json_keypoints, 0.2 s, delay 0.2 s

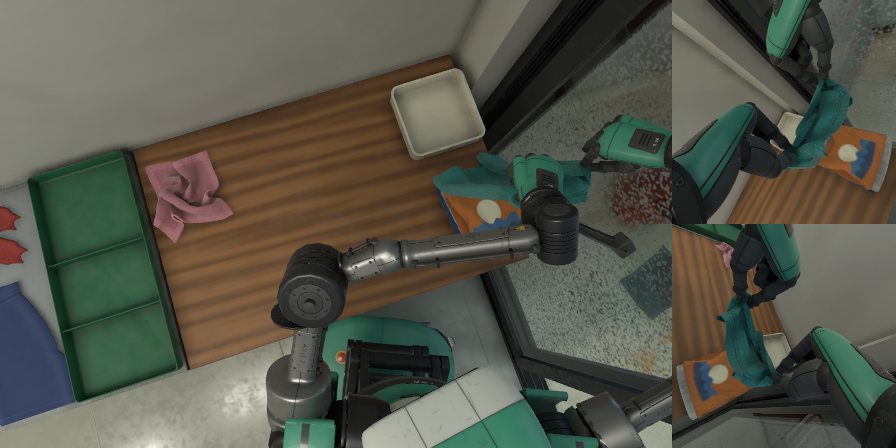R 553 -243 398, 4 2 -100, 42 91 4, 0, tips 15 37 125, 17 52 126, 6 45 62, -10 43 56, -22 41 51. L 495 -129 399, 5 2 -100, -97 23 -4, 0, tips 15 -35 124, 17 -49 125, 7 -45 63, -11 -43 56, -22 -42 51. Base. Camera 280 180 1164, 16 1 -99, 9 -100 0
{"right": {"points": [547.3, -245.9, 518.0, 548.5, -252.3, 397.7, 556.9, -234.1, 398.5], "thumb": [15.0, 36.9, 124.6], "index": [16.5, 51.6, 125.7], "middle": [6.4, 45.2, 62.5], "ring": [-9.9, 43.0, 55.7], "little": [-21.7, 41.4, 51.0]}, "left": {"points": [489.1, -132.1, 518.8, 485.3, -126.9, 398.6, 504.7, -131.4, 399.4], "thumb": [14.9, -34.5, 124.4], "index": [17.1, -49.4, 125.0], "middle": [6.7, -44.8, 62.6], "ring": [-10.5, -42.8, 55.6], "little": [-22.1, -41.8, 50.6]}, "base": [0.0, 0.0, 0.000]}

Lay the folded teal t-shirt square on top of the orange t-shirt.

{"right": {"points": [533.6, -253.0, 503.4, 532.1, -260.5, 383.2, 540.5, -242.3, 383.7], "thumb": [16.9, 58.1, 116.7], "index": [20.6, 29.9, 115.8], "middle": [6.5, 44.9, 63.1], "ring": [-10.0, 43.3, 55.5], "little": [-20.9, 40.6, 51.7]}, "left": {"points": [475.6, -138.9, 504.5, 468.3, -134.9, 384.4, 487.8, -139.4, 384.7], "thumb": [17.0, -55.8, 117.0], "index": [21.0, -28.0, 114.9], "middle": [6.7, -44.9, 62.5], "ring": [-10.8, -43.1, 55.3], "little": [-21.7, -41.8, 50.6]}, "base": [0.0, -0.1, 0.000]}
